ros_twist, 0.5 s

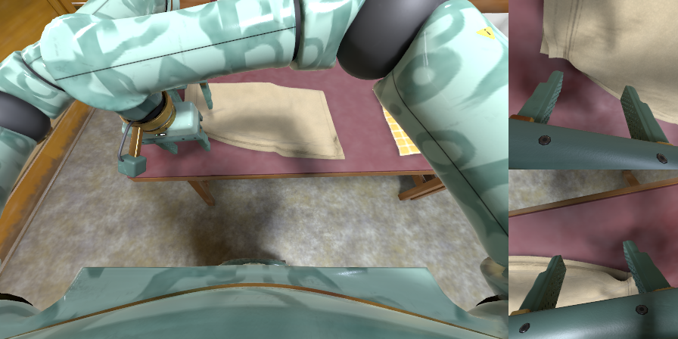R 418 143 99, 22 -6 -97, -5 100 -7, 65. L 555 154 96, 1 -5 -100, 5 -100 5, 65. Base. Head 0 62. Camera 197 -1 408, 47 0 -88, 0 -100 0

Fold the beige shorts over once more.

right_twist: {linear: {x: 0.000, y: 0.000, z: 0.000}, angular: {x: 0.00, y: 0.00, z: 0.00}}
right_gripper: {position: 0.065}
left_twist: {linear: {x: 0.000, y: 0.000, z: 0.000}, angular: {x: 0.00, y: 0.00, z: 0.00}}
left_gripper: {position: 0.065}
cmd_vel: {linear: {x: 0.093, y: 0.046}, angular: {z: -0.026}}
head: {pan: 0.00, tilt: 0.00}
